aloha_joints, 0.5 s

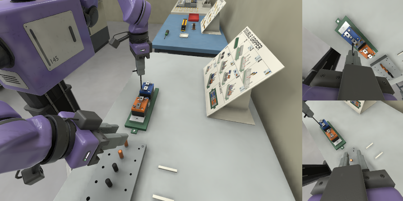R joints 151 95 32 126 -49 -67 -17, 450 -249 187, 33 63 -71, 88 -47 -1, 26. L joints 161 -3 31 116 4 -54 87, 402 63 170, 0 0 -100, 59 -81 0, 4. Torso joints 771. Base. Camera 580 -408 471, -20 71 -68, 96 27 0
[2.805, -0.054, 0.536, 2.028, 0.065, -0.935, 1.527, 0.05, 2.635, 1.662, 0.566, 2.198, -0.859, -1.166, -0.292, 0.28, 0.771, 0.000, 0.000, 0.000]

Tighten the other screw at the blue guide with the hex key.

[2.830, -0.119, 0.504, 2.030, 0.160, -0.914, 1.893, 0.00, 2.634, 1.667, 0.566, 2.199, -0.861, -1.167, -0.293, 0.28, 0.772, 0.000, 0.000, 0.000]
